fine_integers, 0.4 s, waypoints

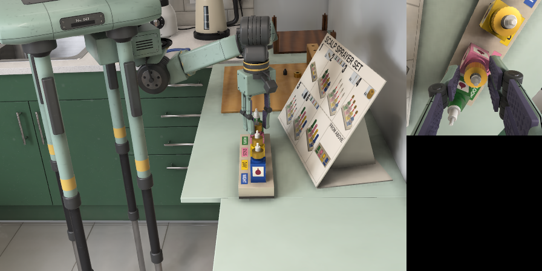R 331 -513 1017, 0 0 -100, -100 1 0, 37. Base. Camera -245 -1577 1585, 33 83 -44, 91 -40 -7
33082,-51336,101723,-22035,22354,52,3675,0,0,0

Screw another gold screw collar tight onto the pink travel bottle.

33061,-51335,101724,-26283,17162,57,3679,-2,4,0
